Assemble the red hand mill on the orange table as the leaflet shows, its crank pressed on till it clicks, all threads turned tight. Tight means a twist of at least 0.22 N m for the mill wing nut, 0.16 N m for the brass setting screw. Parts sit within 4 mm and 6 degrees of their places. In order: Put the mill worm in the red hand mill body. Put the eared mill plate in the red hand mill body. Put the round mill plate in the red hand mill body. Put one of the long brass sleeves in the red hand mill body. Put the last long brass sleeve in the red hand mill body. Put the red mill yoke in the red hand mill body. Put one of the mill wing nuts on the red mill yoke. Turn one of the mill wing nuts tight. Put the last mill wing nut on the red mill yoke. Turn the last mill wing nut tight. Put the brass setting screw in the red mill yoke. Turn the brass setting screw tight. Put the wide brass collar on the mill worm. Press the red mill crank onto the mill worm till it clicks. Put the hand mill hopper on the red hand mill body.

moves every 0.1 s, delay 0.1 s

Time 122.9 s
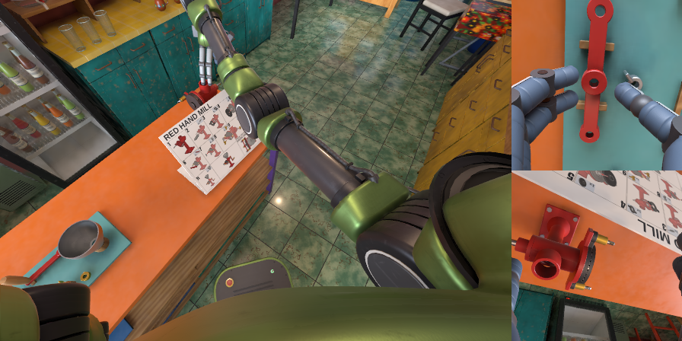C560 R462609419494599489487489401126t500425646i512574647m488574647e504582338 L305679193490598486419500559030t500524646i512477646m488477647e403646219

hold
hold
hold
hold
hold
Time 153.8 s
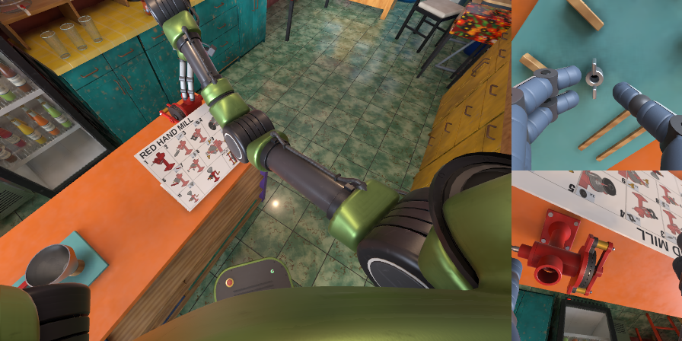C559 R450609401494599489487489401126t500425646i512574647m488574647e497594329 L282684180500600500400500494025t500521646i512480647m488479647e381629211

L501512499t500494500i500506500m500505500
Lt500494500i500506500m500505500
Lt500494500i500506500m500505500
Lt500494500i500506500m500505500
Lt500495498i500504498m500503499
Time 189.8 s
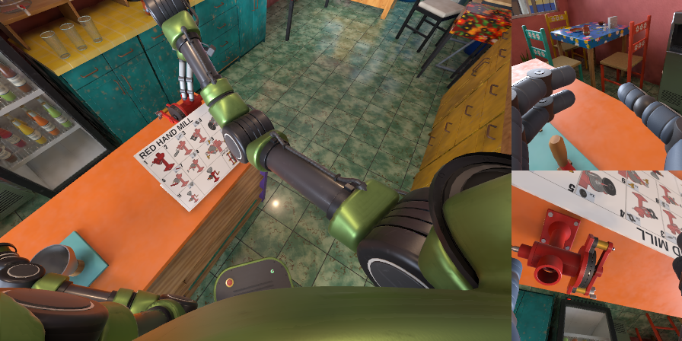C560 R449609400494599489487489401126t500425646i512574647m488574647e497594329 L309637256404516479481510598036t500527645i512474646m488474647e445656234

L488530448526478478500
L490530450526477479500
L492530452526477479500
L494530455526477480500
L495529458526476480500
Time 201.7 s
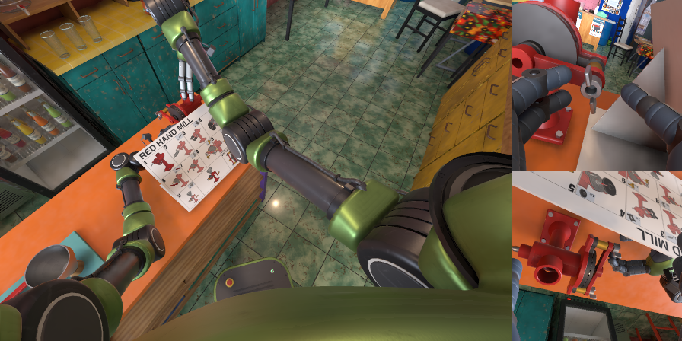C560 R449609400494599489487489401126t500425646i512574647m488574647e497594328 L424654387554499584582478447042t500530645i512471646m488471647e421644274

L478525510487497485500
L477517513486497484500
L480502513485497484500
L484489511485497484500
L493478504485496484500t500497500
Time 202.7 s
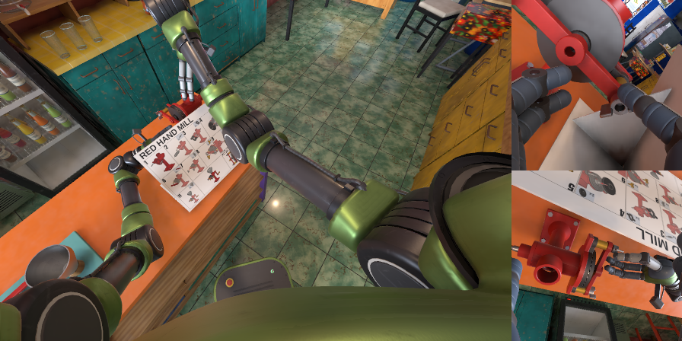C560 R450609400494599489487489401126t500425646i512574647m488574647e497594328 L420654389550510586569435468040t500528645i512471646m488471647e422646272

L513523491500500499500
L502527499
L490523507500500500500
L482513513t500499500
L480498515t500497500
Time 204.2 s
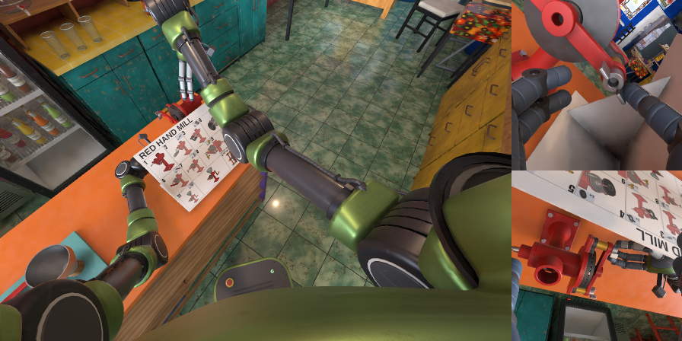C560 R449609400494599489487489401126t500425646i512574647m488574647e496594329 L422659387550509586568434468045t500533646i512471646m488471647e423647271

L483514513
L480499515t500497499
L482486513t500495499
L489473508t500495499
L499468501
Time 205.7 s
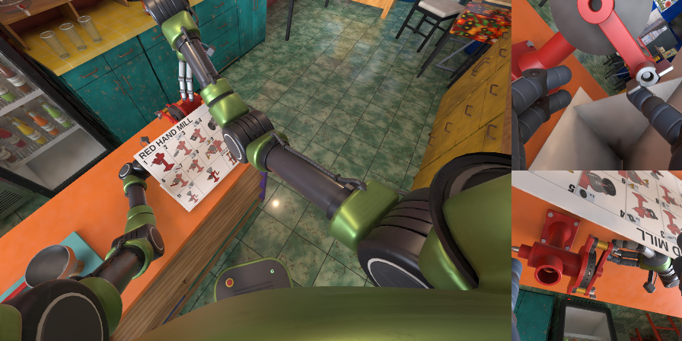C560 R449609400494599489487489401126t500425646i512574647m488574647e497594328 L419664390552509585560425471046t500533646i512471646m488471647e419643276

L492477507490500480500t500496500
L503472500490500480500
L517475491490501480500t500501500
L526484484490501480500
L530498481490501480500t500503500
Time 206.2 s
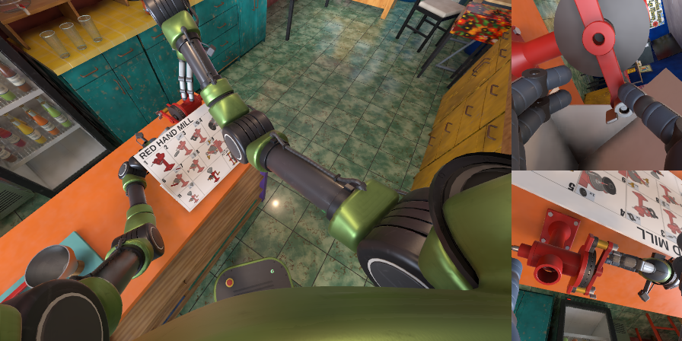C560 R450609400494599489487489401126t500425646i512574647m488574647e497594328 L421656390555506583535408484040t500527645i512471646m488471647e423646272

L528509482490502480500t500504500
L518504489490502480500
L506493496490501480500
L496485503490501480500
L492484505491501481500t500499500
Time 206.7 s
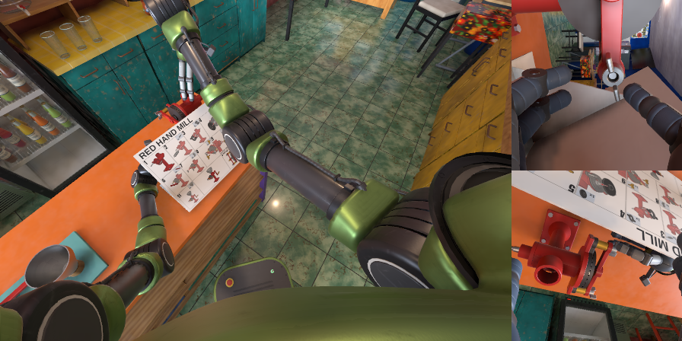C560 R449609400494599489487489401126t500425646i512574647m488574647e497594328 L426655387558503581506400499044t500532645i512471646m488471647e428650265

L494489505494501486500
Lt500499500
Lt500499500
L501498499
hold
hold
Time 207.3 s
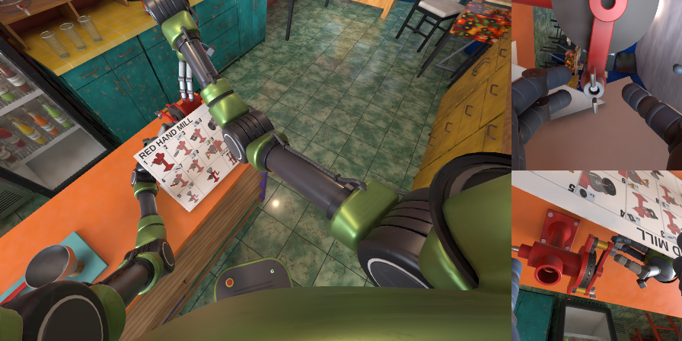C560 R449609400494599489487489401126t500425646i512574647m488574647e497594328 L424653388559500581494400504042t500530645i512471646m488471647e428649266

Lt500495500i500504500m500505500
hold
Lt500495500i500504500m500505500
Lt500495500i500504500m500505500
Lt500495500i500504500m500505500
Lt500495500i500504500m500505500
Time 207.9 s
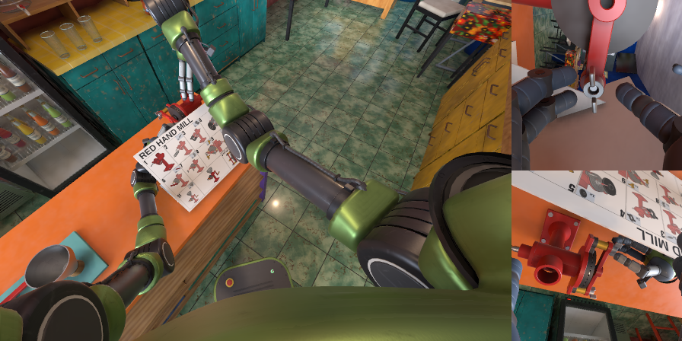C560 R449609400494599489487489401126t500425646i512574647m488574647e497594328 L424653388559500581494400504030t500523645i512476646m488477647e428649266

Lt500495500i500504500m500505500
Lt500495500i500504500m500505500
Lt500495500i500504500m500505500
Lt500495500i500504500m500505500
Lt500495500i500504500m500505500
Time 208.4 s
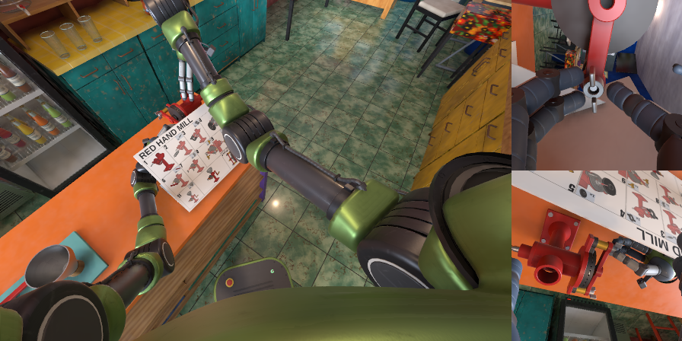C560 R449609400494599489487489401126t500425646i512574647m488574647e497594328 L424653388559500581494400504016t500516645i512482646m488485647e428649266

Lt500495500i500504500m500505500
Lt500501500i500504501m500501500
Li500504500
Lt500497499i500500499m500503499
Lt500479490i500512494m500516493
Lt500467481i500523488m500526487
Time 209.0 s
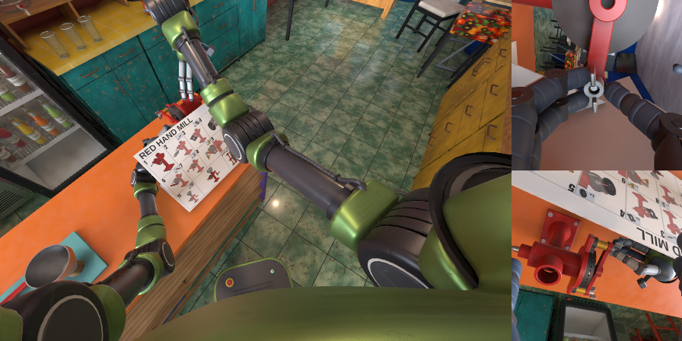C560 R449609400494599489487489401126t500425646i512574647m488574647e497594328 L424653388559500581494400504010t500513646i512486646m488487647e428649266

Lt500468479i500525487m500527485
Lt500466477i500529485m500528485
Lt500464473i500532482m500530482
Lt500461470i500535479m500533479
hold
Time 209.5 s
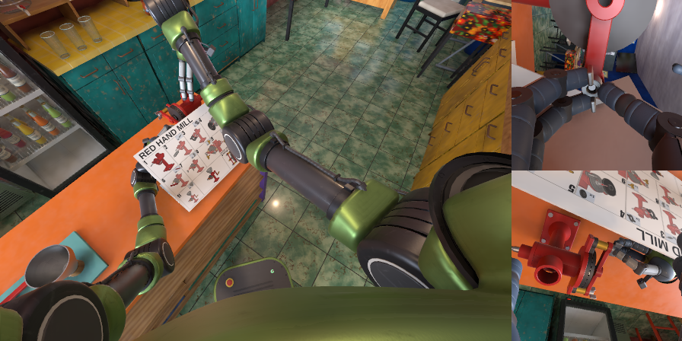C560 R449609400494599489487489401126t500425646i512574647m488574647e496594329 L424652388559500581494400504003t500509643i512487646m488491646e428649266

Lt500462470
Lt500463471i500536478
Lt500467474i500535479m500533478
hold
hold
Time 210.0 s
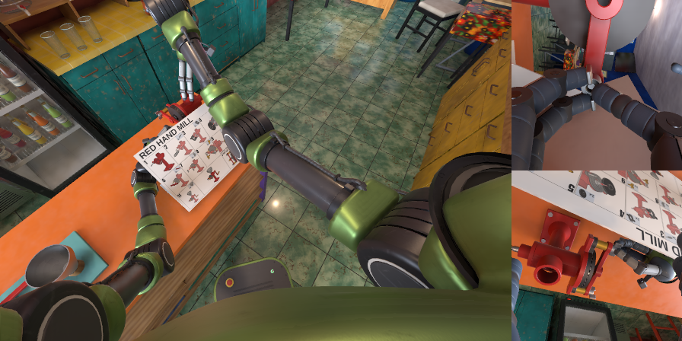C560 R449609400494599489487489401126t500425646i512574647m488574647e496594329 L424652388559499581494400503000t500505641i512486646m488491646e428649266

hold
L501501500507499513500
L502501500516499526500
L502501500523500535500
L502501500525500538500
L502501500526500538500
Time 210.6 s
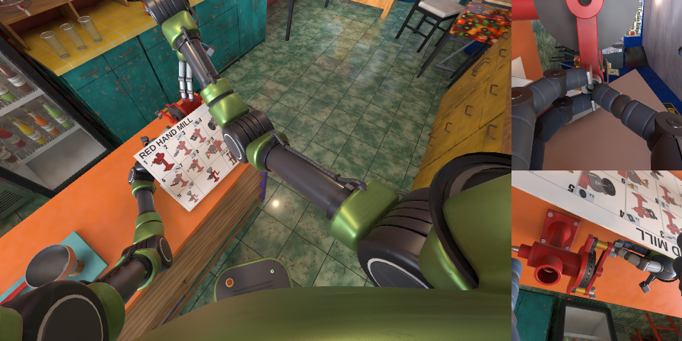C560 R449609400494599489487489401126t500425646i512574647m488574647e496594329 L424652388559499581521404484000t500505641i512486646m488491646e424647271

L502501500526500538500
L502500500526500539500
L502500500526500539500
L502500500526500539500
L502500500527500539500
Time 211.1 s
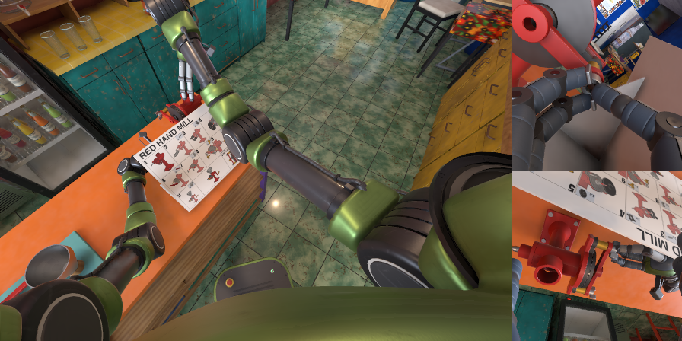C560 R449609400494599489487489401126t500425646i512574647m488574647e497594329 L425653387559500581565441452000t500505641i512486646m488491646e420643277

L502500500527499539500
L502500499527499539500
L502500499527499539500
L502500499526500537500
L502500499518500526500
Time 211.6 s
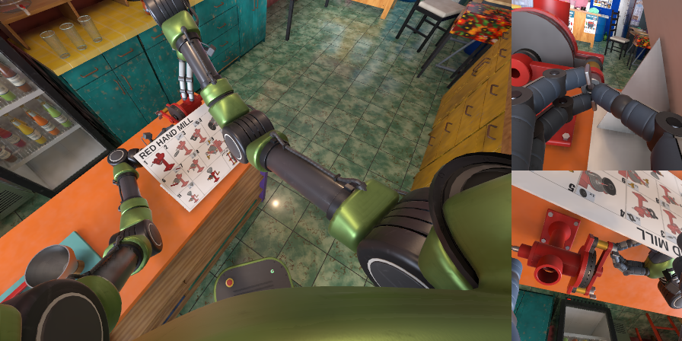C560 R449609400494599489487489401126t500425646i512574647m488574647e497594328 L425654387559500581581504441000t500504641i512485647m488492646e420643276

L502499499510500515500i500537477m500531480
hold
hold
Li500538476m500529481
hold
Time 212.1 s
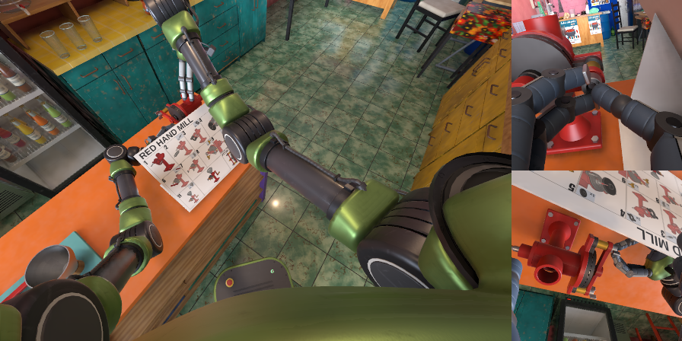C560 R450609400494599489487489401126t500425646i512574647m488574647e497594328 L425654387559501581578525443000t500505641i512484647m488493645e420643276

Lt500482489i500521491m500515492
Lt500499500i500501500m500501500
L503498499t500502500i500499500m500499500
Lt500503500i500498500m500497500
Lt500505500i500497499m500496499
Lt500512502i500493499m500487500
Lt500524504i500486499m500477501
Lt500521504m500473502
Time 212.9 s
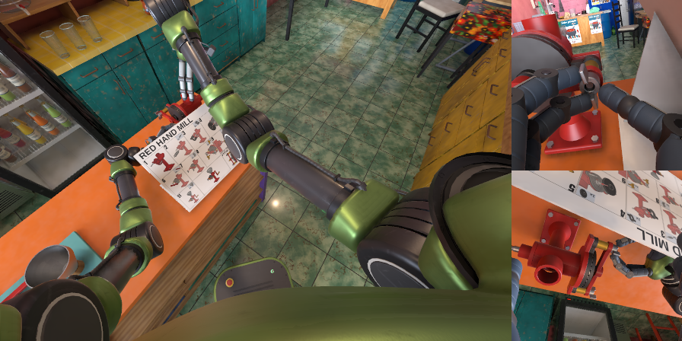C560 R450609400494599489487489401126t500425646i512574647m488574647e497594328 L425654387559500581578526443021t500517642i512475647m488483645e420643276

Lt500512503i500495500m500482501
Lm500496501
Li500502500m500503501
hold
Lm500503500
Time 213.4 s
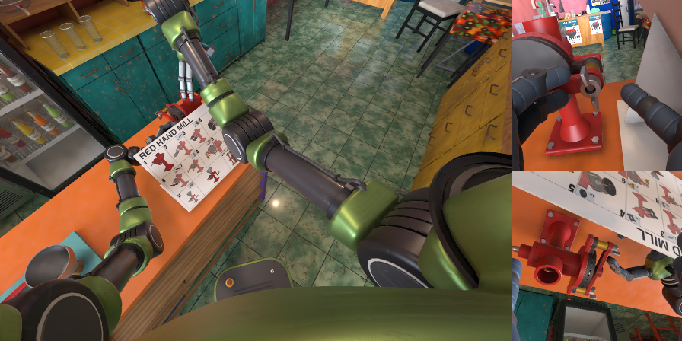C560 R449609400494599489487489401126t500425646i512574647m488574647e497594328 L425654387559500581578526443042t500529645i512470647m488470647e420643276

Lt500501500
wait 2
L501499500496500494500t500495500i500505500m500505500
L501499500491500487500t500495500
L501498500488500483500t500495500i500505500m500505500
L500498500487500482500t500495500i500505500m500505500
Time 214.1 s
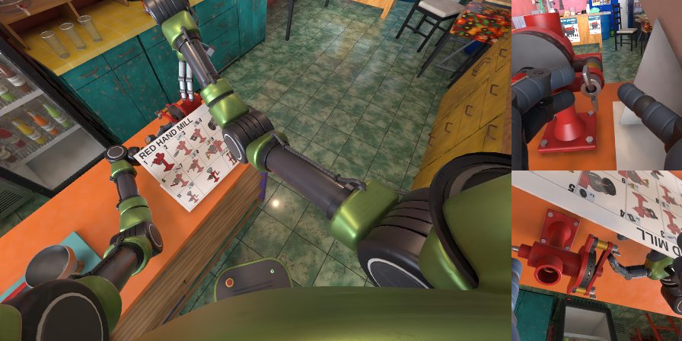C560 R449609400494599489487489401126t500425646i512574647m488574647e497594328 L425654387559500581580512442033t500526645i512475646m488475647e420643277

L500498500487500482500t500495500i500505500m500505500
L500498500488500482500t500495500i500505500m500505500
L501498499492500487500t500495500i500505500m500505500
Lt500495500i500505500m500505500
Lt500495500i500505500m500505500
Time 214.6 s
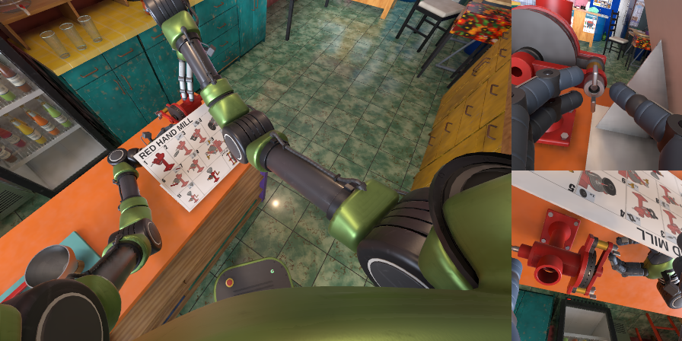C560 R449609400494599489487489401126t500425646i512574647m488574647e497594328 L425653388559500581580486442019t500518645i512482647m488482647e419642277

Lt500495500i500505500m500505500
Lt500495500i500505500m500505500
Lt500495500i500505500m500505500
Lt500499500i500501500m500501500
Lt500482491i500514494m500513494
Lt500467478i500527485m500526485
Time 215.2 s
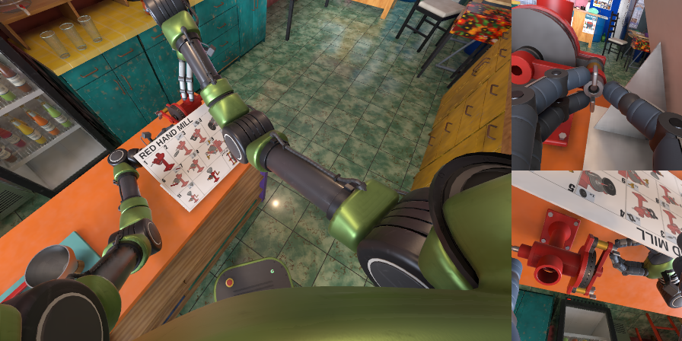C560 R449609400494599489487489401126t500425646i512574647m488574647e497594328 L425653388559500581580486442008t500513646i512487647m488488647e419642277

Lt500459466i500536477m500534478
L501499499504500507500t500461468i500534479m500533479
L500500500512500518500t500462471m500534479
L501500501519499528500t500468475
L501500501523499533500
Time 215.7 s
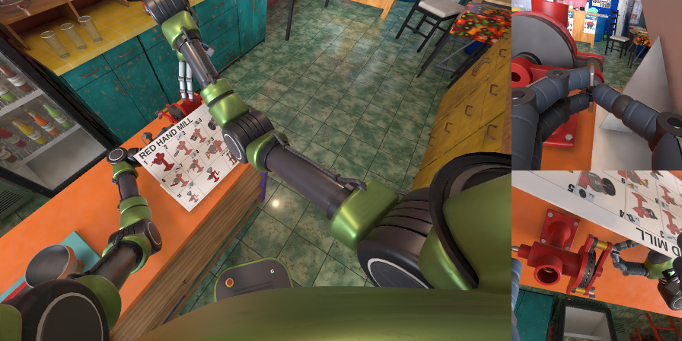C560 R449609400494599489487489401126t500425646i512574647m488574647e497594329 L425654388559500581580504441000t500505640i512488646m488489646e419642278

L501500500525499536500
L501500501526500537500
L502499500522500531500
L503498500515500520500i500537477m500527482
L503498500
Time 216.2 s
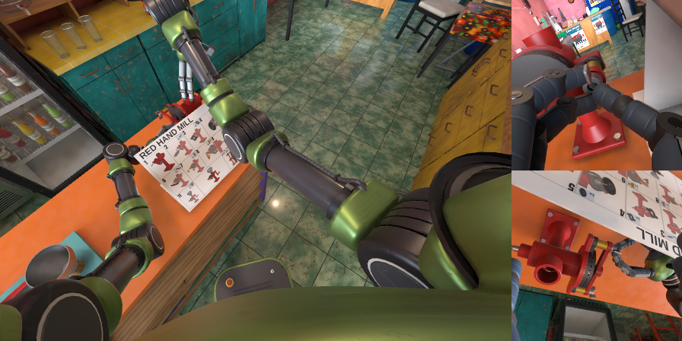C560 R450609400494599489487489401126t500425646i512574647m488574647e497594329 L425654387559501581567555450000t500505640i512485647m488495644e421644275

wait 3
Lt500471479i500534480m500523485
Lt500490494i500517491m500506495
Lt500514503i500496498m500485501
Lt500524506i500488500m500477503
Lt500528506i500486500m500473504
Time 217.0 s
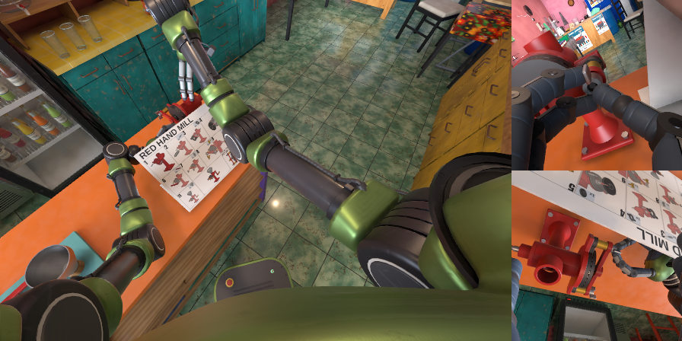C560 R450609400494599489487489401126t500425646i512574647m488574647e497594328 L425654387559501581566557452004t500509640i512482646m488492642e422644274

Lm500480503
Lt500505500i500496500m500494500
Lt500499500
Lt500497500i500501500m500502500
hold
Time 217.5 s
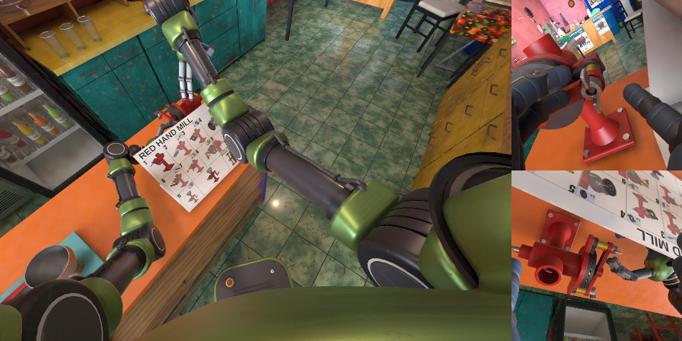C560 R449609400494599489487489401126t500425646i512574647m488574647e497594328 L425654388559500581565559452043t500531646i512471646m488470646e421644274

hold
Lm500501500
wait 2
L494500490t500497499i500502500m500502500
L486502480500499501500t500488497i500509498m500509498
L472508470502496506500t500495499i500504499m500504499
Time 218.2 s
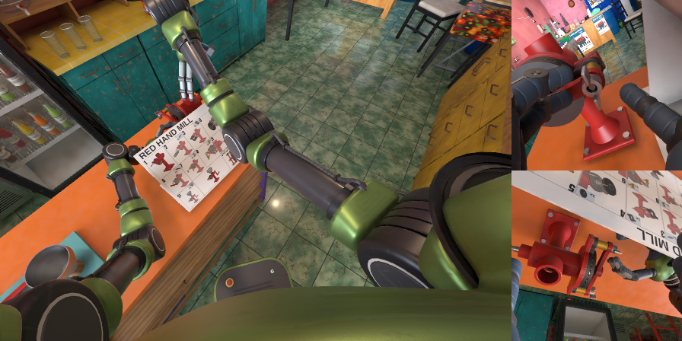C560 R449609400494599489487489401126t500425646i512574647m488574647e497594328 L423654385559500581565559452034t500525645i512474646m488474646e421645272

L461513464504494512500t500488497i500510498m500510498
L449513460506493520500t500506501i500497501m500497501
L441510458509493527500t500507502
L437504458510494533500
L436499457509496536500t500503501
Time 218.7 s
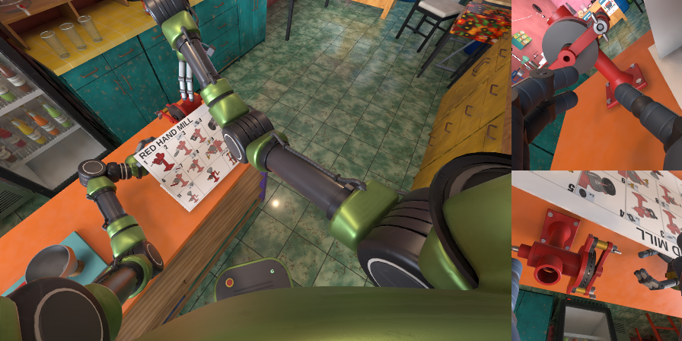C560 R449609400494599489487489401126t500425646i512574647m488574647e497594329 L401659369550508586549580465034t500526645i512475646m488475646e420649261

L437494456507497538500
L438491453504499538500
L439489451502500538500
L440489448499500537500
L443488446496500536500
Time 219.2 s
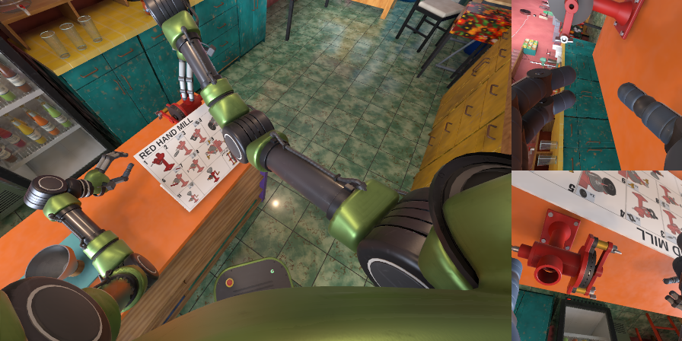C560 R449609400494599489487489401126t500425646i512574647m488574647e497594329 L373657350539526588499596472035t500527645i512474646m488474646e417650254

L445488443493501535500
L449487441490501533500
L451487438488500530500
L455488436487500528500
L458488434485500526500
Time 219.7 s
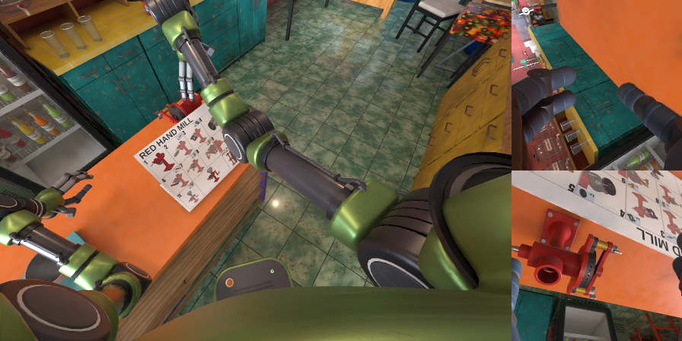C560 R450609400494599489487489401126t500425646i512574647m488574647e497594329 L350653325521552583456581460035t500527645i512474646m488474646e414650250

L462488431483499523500
L465488430481498521500
L470489428480497518500
L474490427479497516500
L478491425478497514500
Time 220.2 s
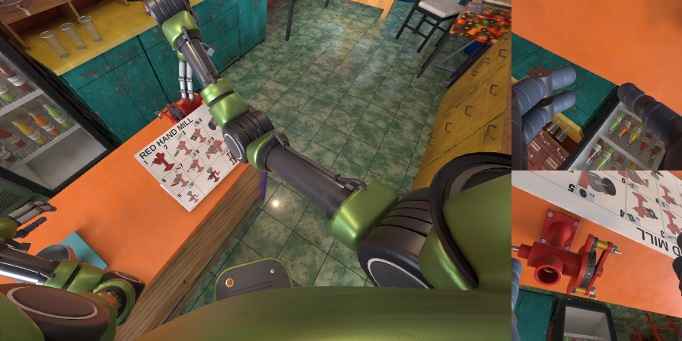C560 R450609400494599489487489401126t500425646i512574647m488574647e497594329 L335649295500575566437551441035t500527645i512474646m488474646e411650245

L482492423477496511500
L486495422476495508500
L491498422476495505500
L496504423475494502500
L500511424475494499500
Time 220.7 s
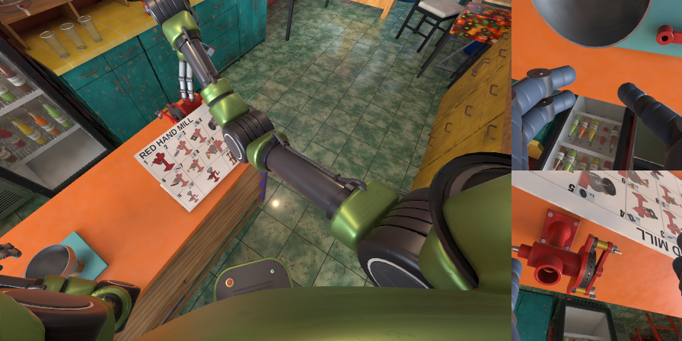C560 R450609400494599489487489401126t500425646i512574647m488574647e497594329 L328649261487592537437521425035t500527645i512474646m488474646e410650241

L505524429474495496500
L508537436476496492500
L510549451479497490500
L510554467484499490500
L509549482490500493500
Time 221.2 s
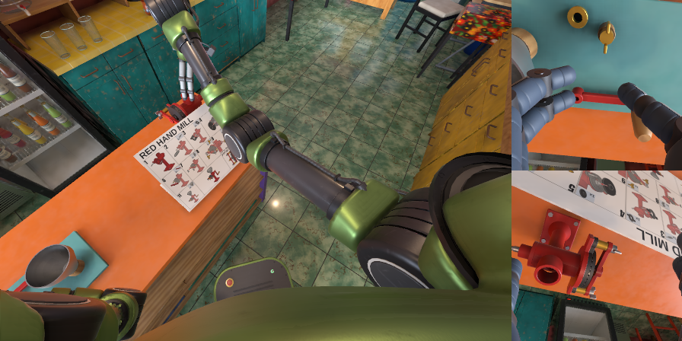C560 R450609400494599489487489401126t500425646i512574647m488574647e497594329 L330665236496600505443502418035t500527645i512474646m488474646e417652238

L507538492494500496500
L504523497
L503510499499500499500
hold
hold
